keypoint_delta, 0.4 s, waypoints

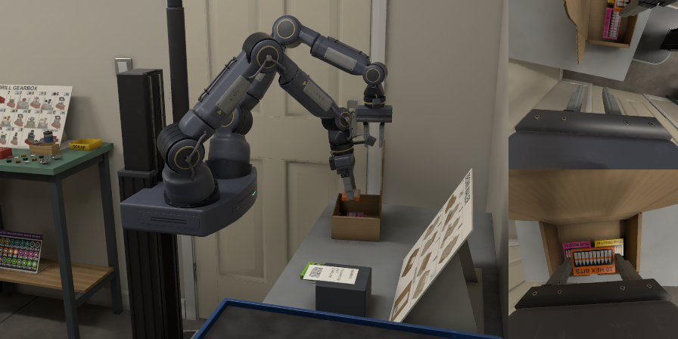R 275 569 1727, 20 98 -4, -22 1 -98, 80. L 372 467 1907, 0 100 0, -98 0 21, 35. Base. Camera 684, -1 28 96, 100 3 0

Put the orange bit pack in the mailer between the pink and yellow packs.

R509543499499500496501500506 L500500500 B500500500
